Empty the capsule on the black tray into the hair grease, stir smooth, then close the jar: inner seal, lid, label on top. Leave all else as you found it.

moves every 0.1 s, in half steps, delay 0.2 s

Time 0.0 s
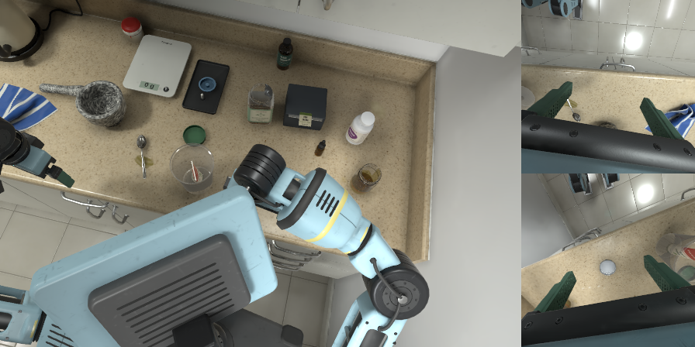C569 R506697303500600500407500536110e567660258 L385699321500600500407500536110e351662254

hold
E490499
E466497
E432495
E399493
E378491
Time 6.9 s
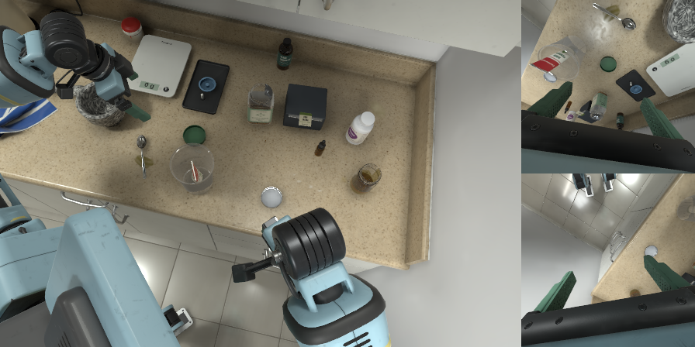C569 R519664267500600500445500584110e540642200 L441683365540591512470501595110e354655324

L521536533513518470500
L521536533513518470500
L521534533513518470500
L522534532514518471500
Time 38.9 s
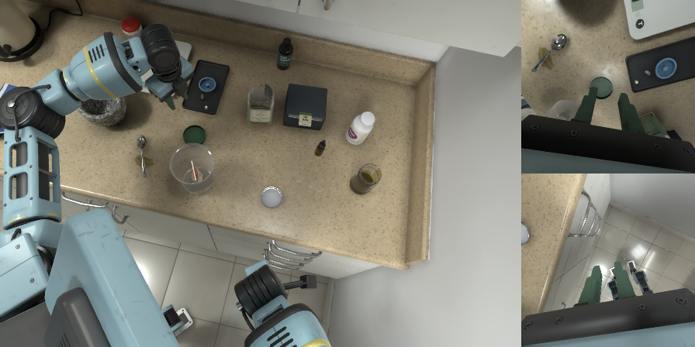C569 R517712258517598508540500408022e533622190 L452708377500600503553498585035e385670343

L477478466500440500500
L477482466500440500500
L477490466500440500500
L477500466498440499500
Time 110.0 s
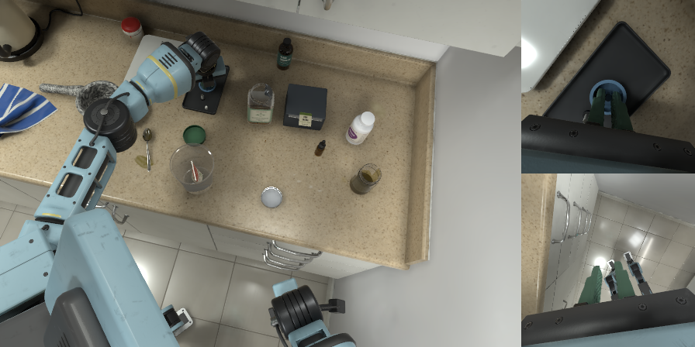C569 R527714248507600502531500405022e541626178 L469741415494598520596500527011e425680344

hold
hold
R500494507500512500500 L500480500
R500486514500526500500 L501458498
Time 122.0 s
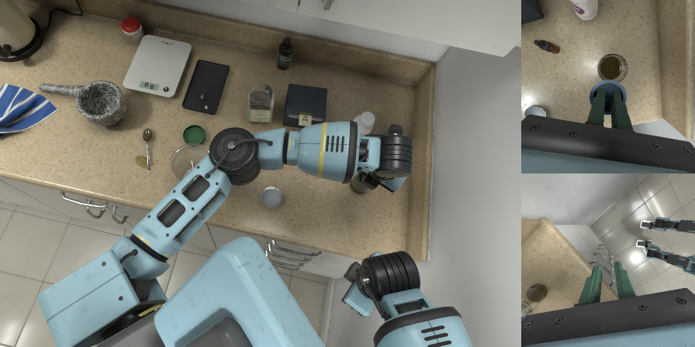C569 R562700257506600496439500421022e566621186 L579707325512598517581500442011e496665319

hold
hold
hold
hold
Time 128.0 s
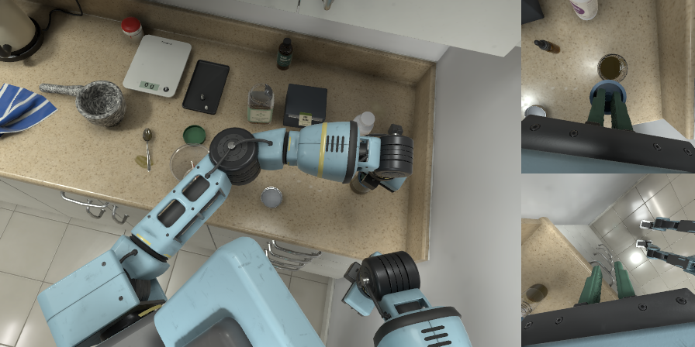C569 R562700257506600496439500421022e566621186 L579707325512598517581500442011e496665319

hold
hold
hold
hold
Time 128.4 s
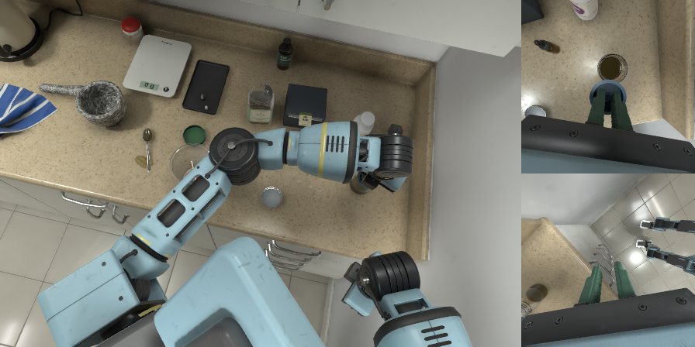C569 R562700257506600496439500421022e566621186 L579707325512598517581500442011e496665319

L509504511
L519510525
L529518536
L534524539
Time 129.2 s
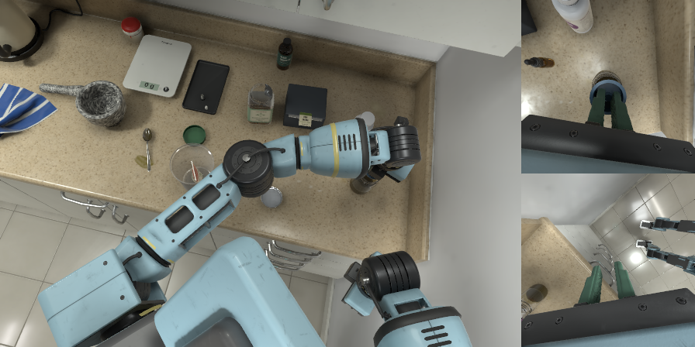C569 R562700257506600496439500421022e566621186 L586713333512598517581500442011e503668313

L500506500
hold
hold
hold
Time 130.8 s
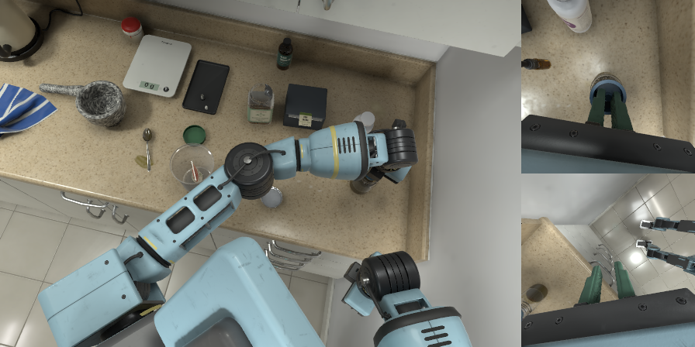C569 R562700257506600496439500421022e566621186 L586716333512598517581500442011e503669313

L500512500
L500516500
L500500500
hold
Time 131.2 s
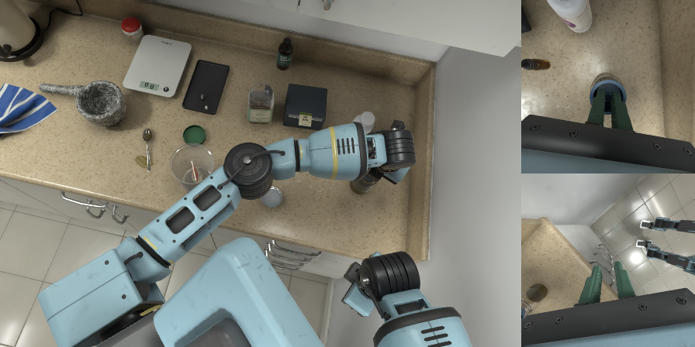C569 R562700257506600496439500421022e566621186 L586717333512598518581501441012e503670313

hold
hold
hold
hold
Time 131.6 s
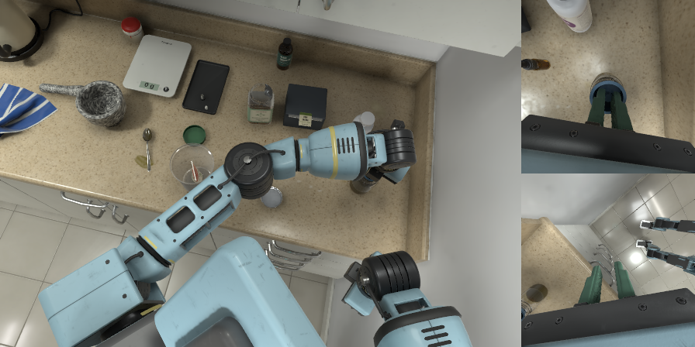C569 R562700257506600496439500421022e566621186 L586717333512598517581500442011e503670313

hold
hold
hold
hold
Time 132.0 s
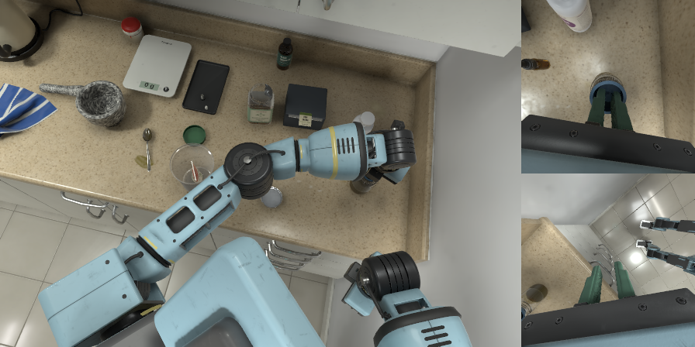C569 R562700257506600496439500421022e566621186 L586717333512598517581500442011e503670313

hold
hold
hold
hold
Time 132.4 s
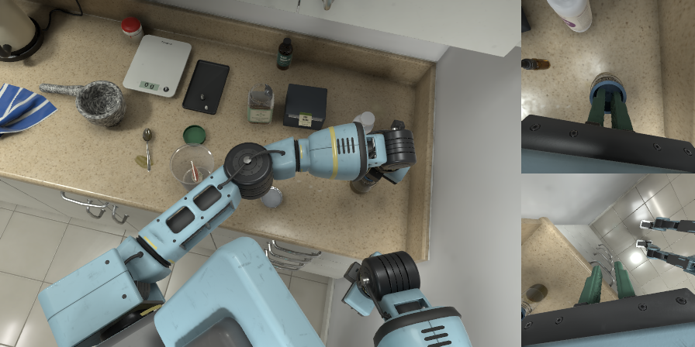C569 R562700257506600496439500421022e566621186 L586717333512598517581500442011e503670313

L500502500
L500506500
L500510500
L499510502
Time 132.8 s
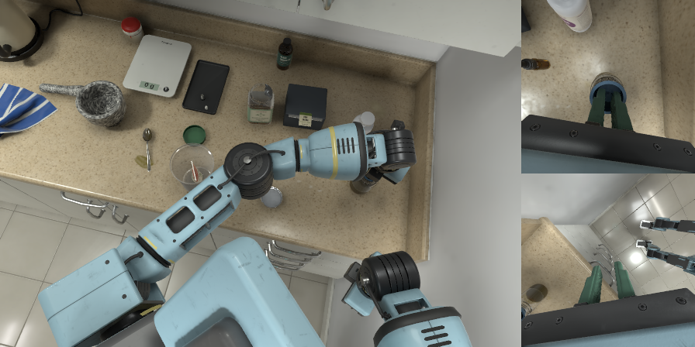C569 R562700257506600496439500421022e566621186 L586717333512598517581500442011e503670313

L499512502
L499514502
L502500501500500500500
L501500503
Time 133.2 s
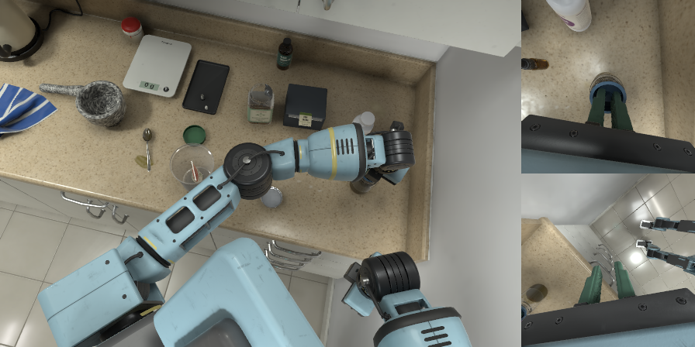C569 R562700257506600496439500421022e566621186 L586718333513598517581500442011e502671314

hold
hold
hold
hold
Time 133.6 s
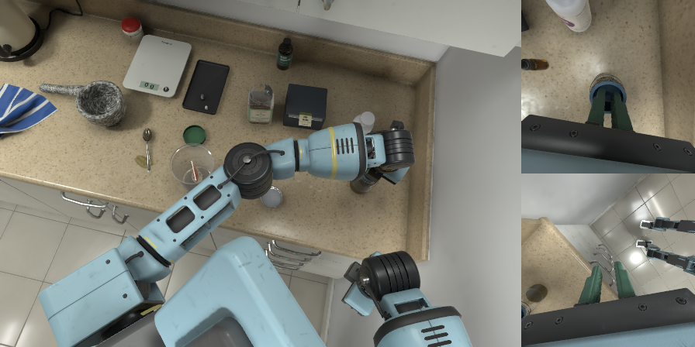C569 R562700257506600496439500421022e566621186 L586718333512598517581500442011e502671314

hold
hold
hold
hold
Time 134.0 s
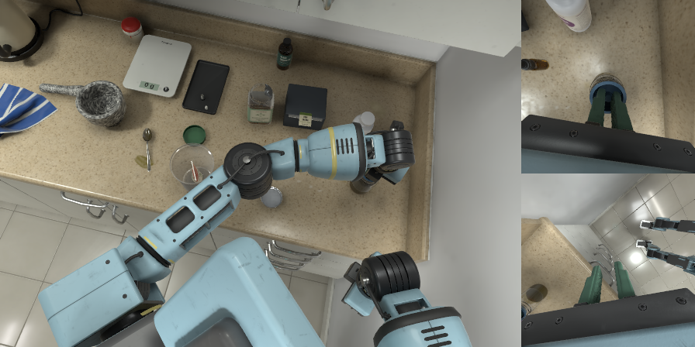C569 R562700257506600496439500421022e566621186 L586718333512598517581500442011e502670314

hold
hold
hold
hold
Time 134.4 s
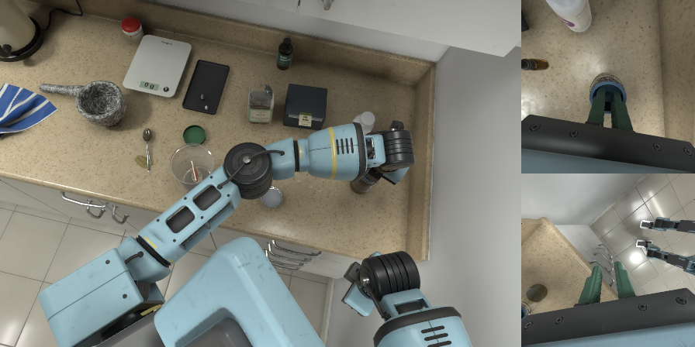C569 R562700257506600496439500421022e566621186 L586718333513598517581500442011e502670314

hold
hold
hold
hold
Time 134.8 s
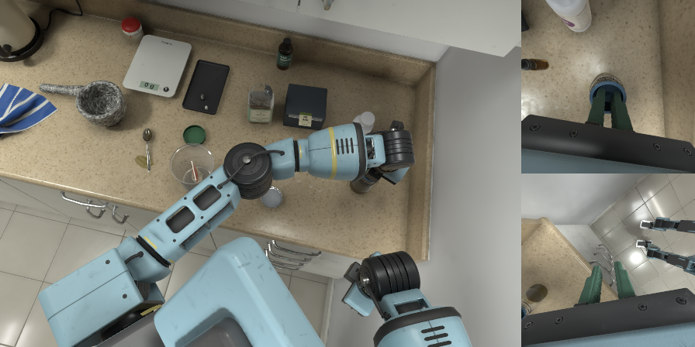C569 R562700257506600496439500421022e566621186 L586718333513598517581500442011e502670314

hold
hold
hold
hold
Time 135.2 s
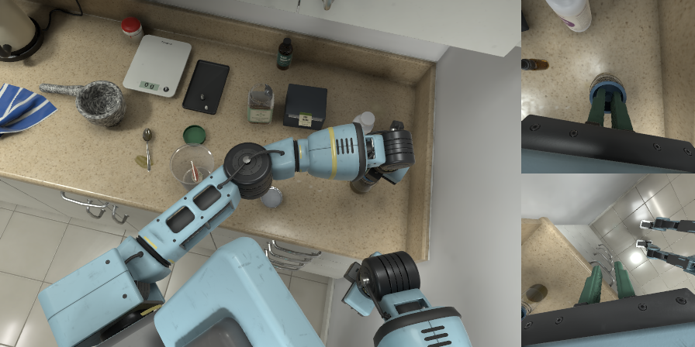C569 R562700257506600496439500421022e566621186 L586718333513598517581500442011e502670314

hold
hold
hold
hold
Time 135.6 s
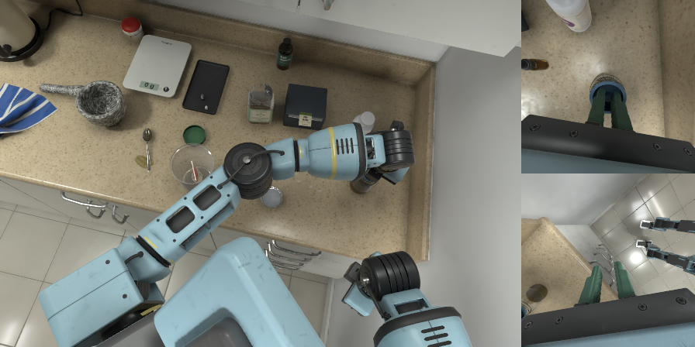C569 R562700257506600496439500421022e566621186 L586718333513598517581500442011e502670314

hold
hold
hold
hold
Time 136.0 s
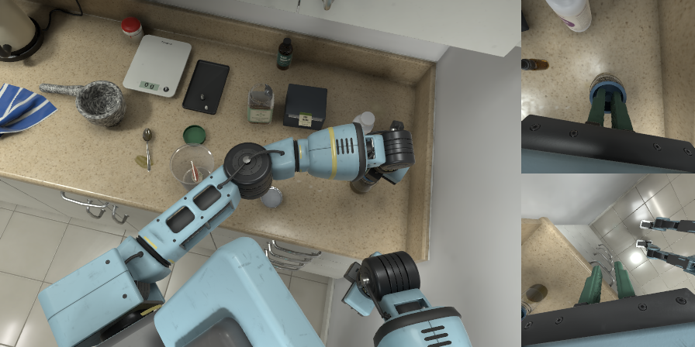C569 R562700257506600496439500421022e566621186 L586718333513598517581500442011e502670314

hold
hold
hold
hold
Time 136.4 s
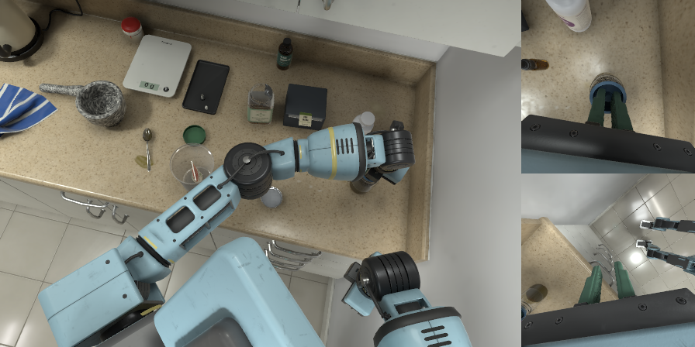C569 R562700257506600496439500421022e566621186 L586718333513598517581500442011e502670314

hold
hold
hold
hold
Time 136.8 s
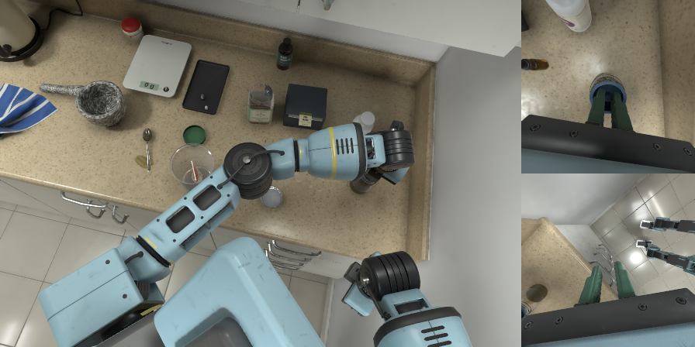C569 R562700257506600496439500421022e566621186 L586718333513598517581500442011e502670314

hold
hold
hold
hold
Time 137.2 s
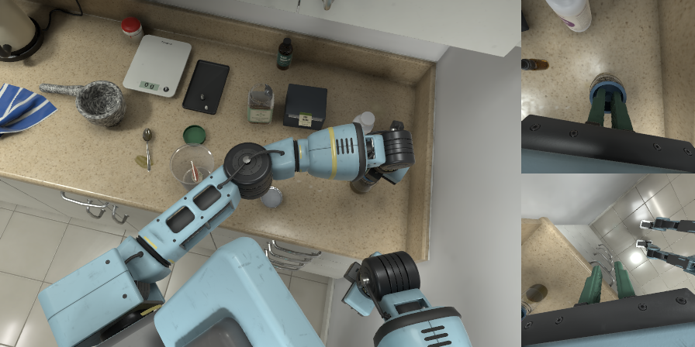C569 R562700257506600496439500421022e566621186 L586718333513598517581500442011e502670314

hold
hold
hold
hold
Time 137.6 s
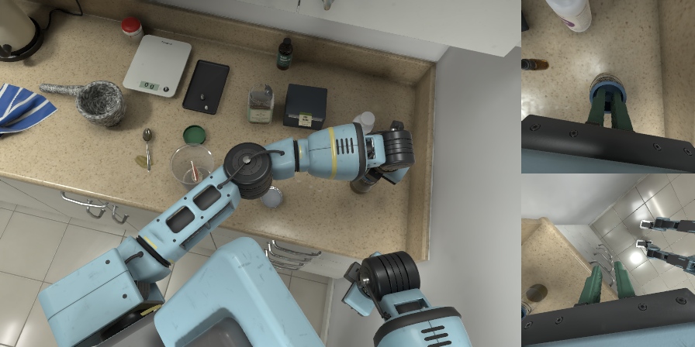C569 R562700257506600496439500421022e566621186 L586718333513598517581500442011e502670314

hold
hold
hold
hold
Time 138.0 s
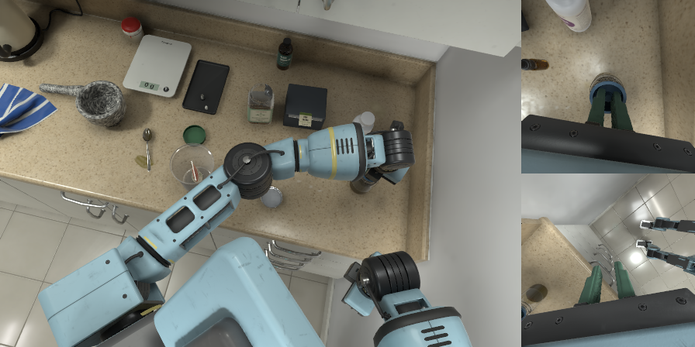C569 R562700257506600496439500421022e566621186 L586718333513598517581500442011e502670314

hold
hold
hold
hold
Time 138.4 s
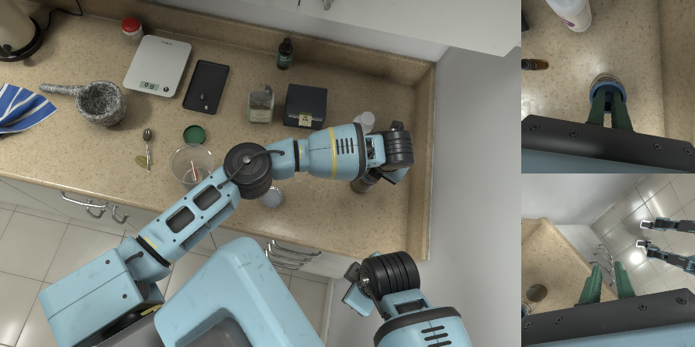C569 R562700257506600496439500421022e566621186 L586718333513598517581500442011e502670314

hold
hold
hold
hold
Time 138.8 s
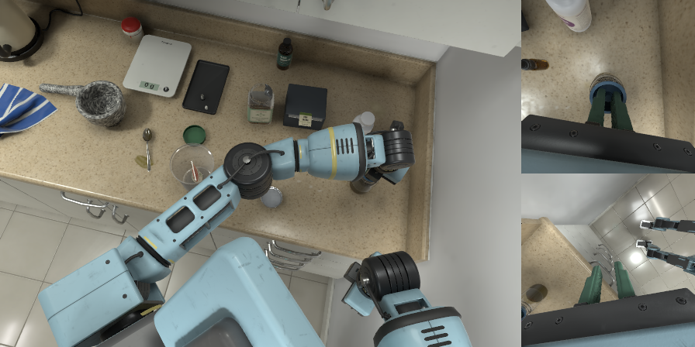C569 R562700257506600496439500421022e566621186 L586718333513598517581500442011e502670314

hold
hold
hold
hold
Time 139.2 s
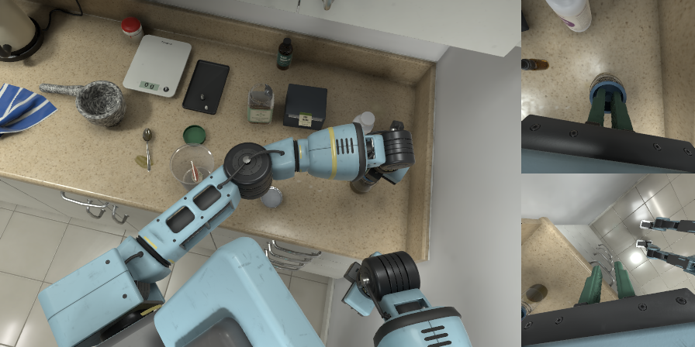C569 R562700257506600496439500421022e566621186 L586718333513598517581500442011e502670314

hold
hold
hold
hold
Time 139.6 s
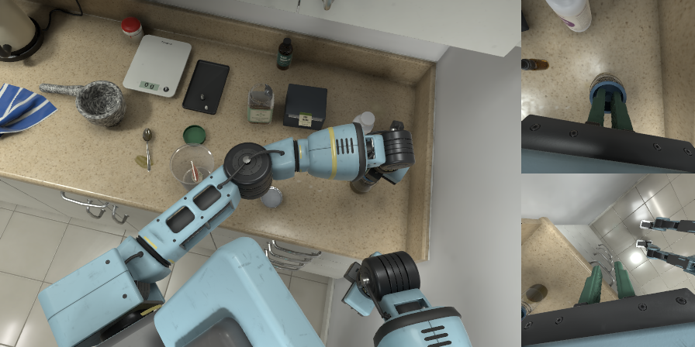C569 R562700257506600496439500421022e566621186 L586718333513598517581500442011e502670314

hold
hold
hold
hold
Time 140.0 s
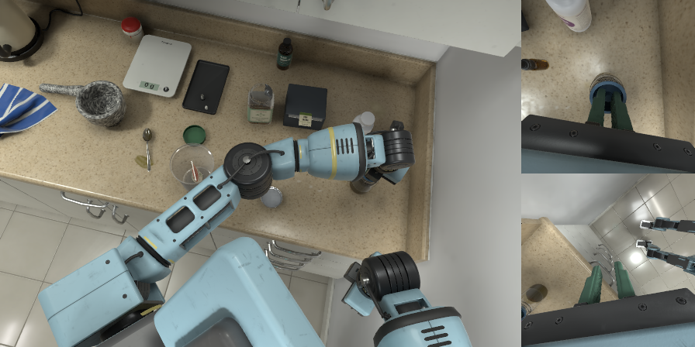C569 R562700257506600496439500421022e566621186 L586718333513598517581500442011e502670314

hold
hold
hold
hold
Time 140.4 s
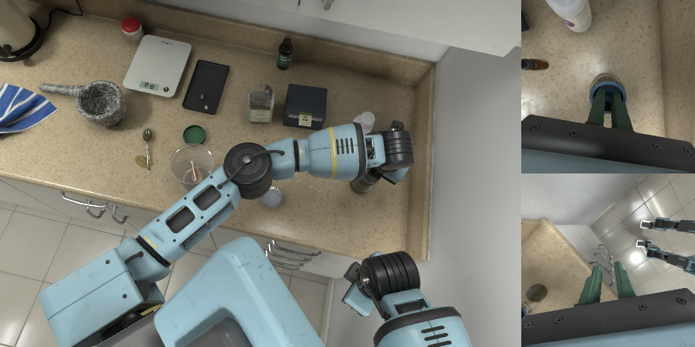C569 R562700257506600496439500421022e566621186 L586718333513598517581500442011e502670314

hold
hold
hold
hold
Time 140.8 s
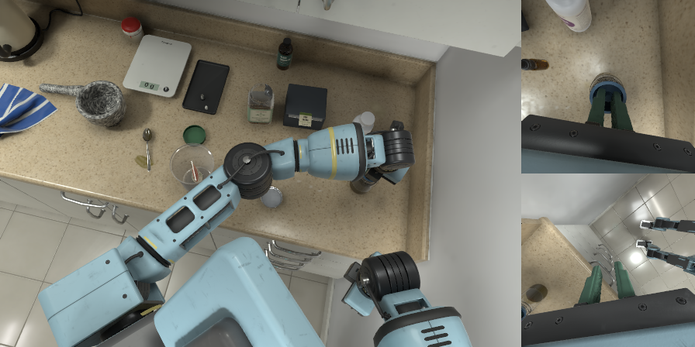C569 R562700257506600496439500421022e566621186 L586718333513598517581500442011e502670314

hold
hold
hold
hold
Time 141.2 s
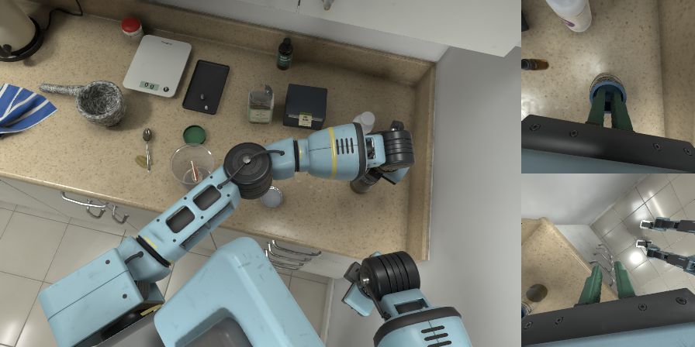C569 R562700257506600496439500421022e566621186 L586718333513598517581500442011e502670314

hold
hold
hold
hold
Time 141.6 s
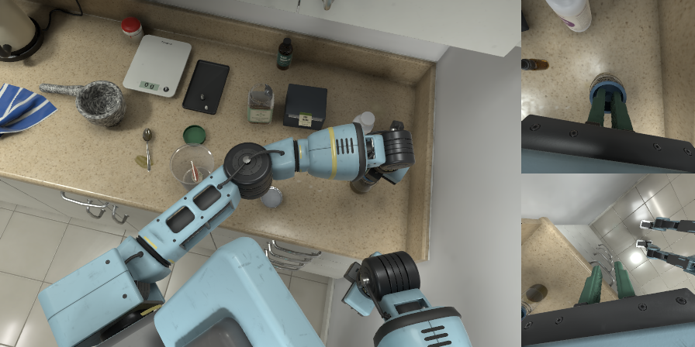C569 R562700257506600496439500421022e566621186 L586718333513598517581500442011e502670314

hold
hold
hold
hold
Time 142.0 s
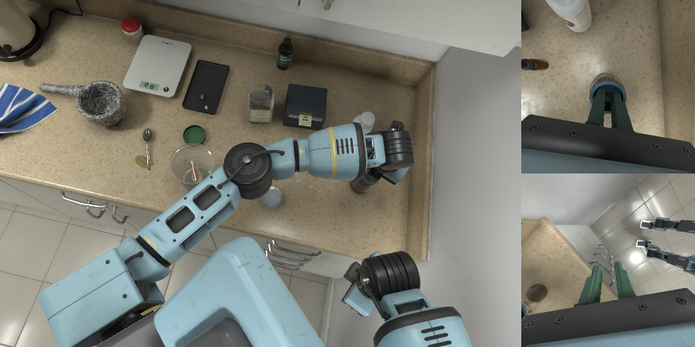C569 R562700257506600496439500421022e566621186 L586718333513598517581500442011e502670314

hold
hold
hold
hold
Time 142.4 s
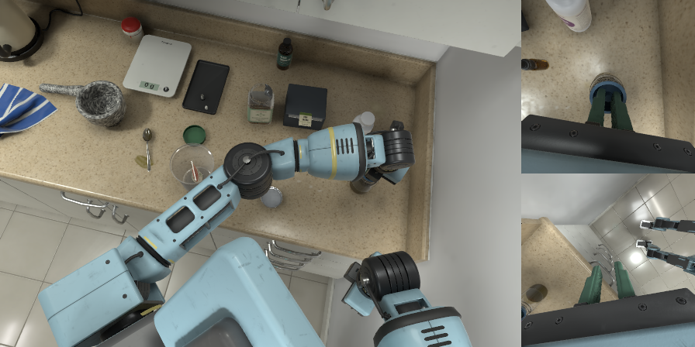C569 R562700257506600496439500421022e566621186 L586718333513598517581500442011e502670314

hold
hold
hold
hold
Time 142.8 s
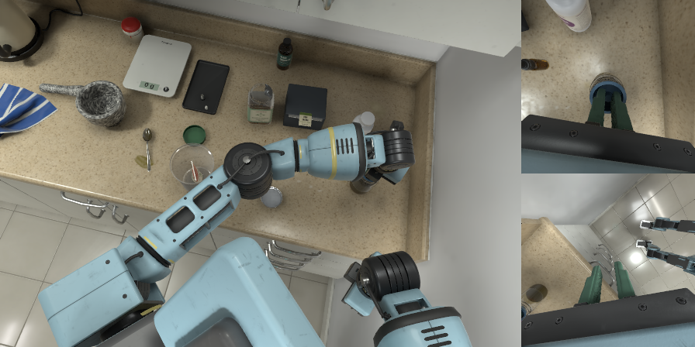C569 R562700257506600496439500421022e566621186 L586718333513598517581500442011e502670314

hold
hold
hold
hold
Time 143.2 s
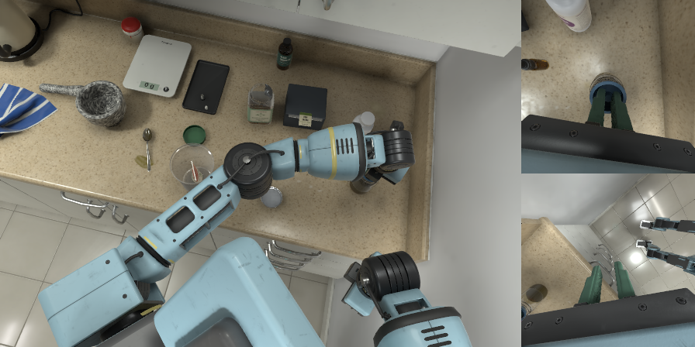C569 R562700257506600496439500421022e566621186 L586718333513598517581500442011e502670314

hold
hold
hold
hold
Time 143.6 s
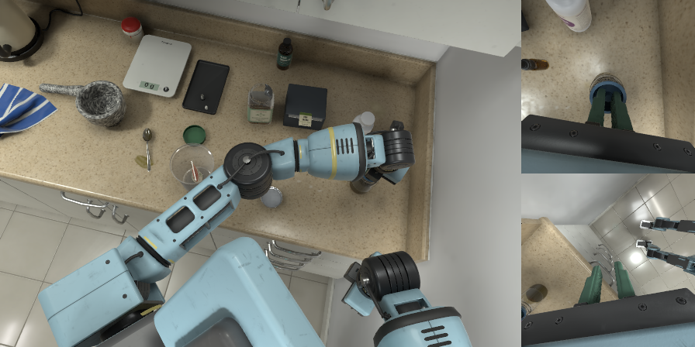C569 R562700257506600496439500421022e566621186 L586718333513598517581500442011e502670314

hold
hold
hold
hold
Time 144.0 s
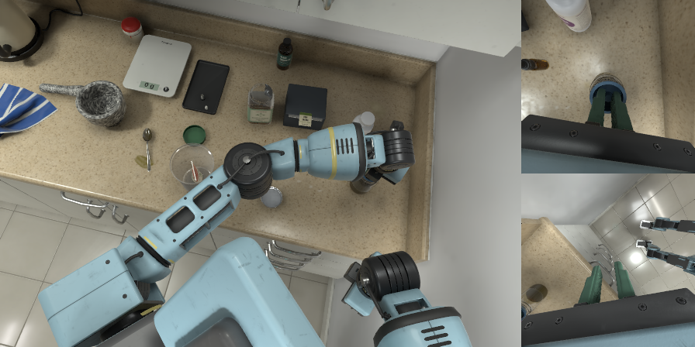C569 R562700257506600496439500421022e566621186 L586718333513598517581500442011e502670314

hold
hold
hold
hold
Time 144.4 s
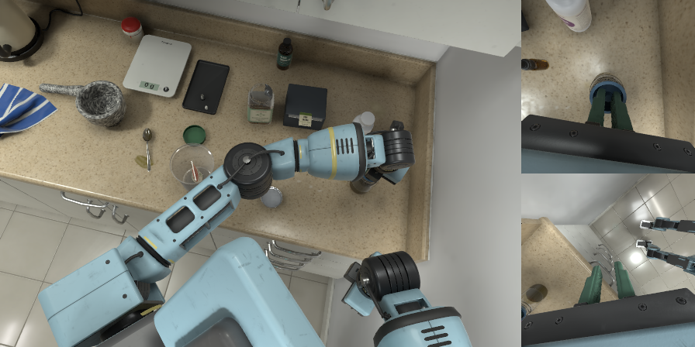C569 R562700257506600496439500421022e566621186 L586718333513598517581500442011e502670314

hold
hold
hold
hold
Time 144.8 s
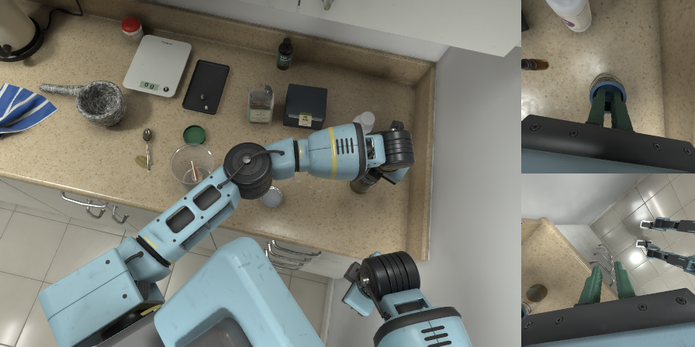C569 R562700257506600496439500421022e566621186 L586718333513598517581500442011e502670314

hold
hold
hold
hold
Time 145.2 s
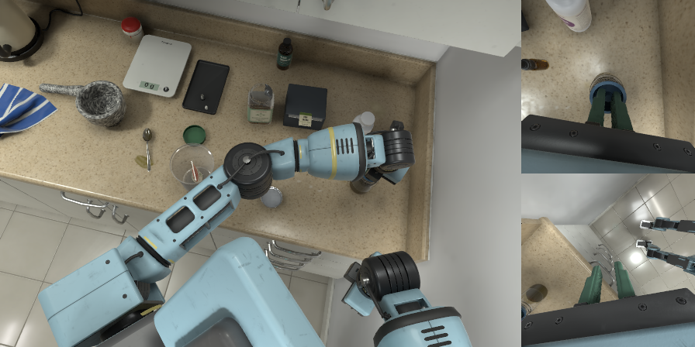C569 R562700257506600496439500421022e566621186 L586718333513598517581500442011e502670314

hold
hold
hold
hold
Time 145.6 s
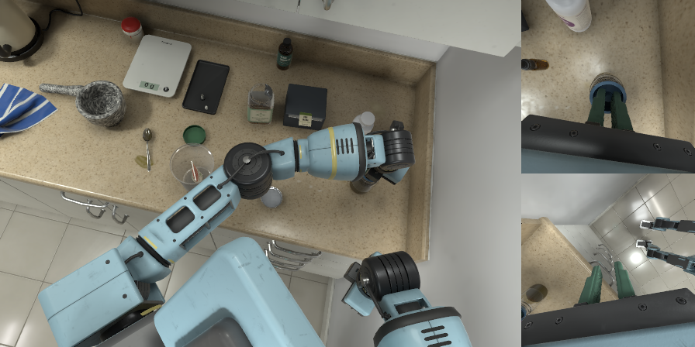C569 R562700257506600496439500421022e566621186 L586718333513598517581500442011e502670314

hold
hold
hold
hold
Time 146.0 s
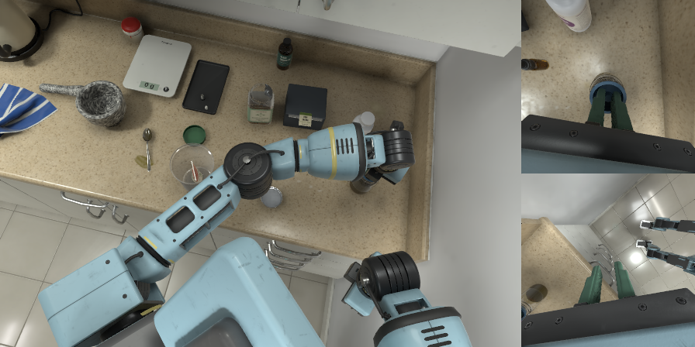C569 R562700257506600496439500421022e566621186 L586718333513598517581500442011e502670314

hold
hold
hold
hold
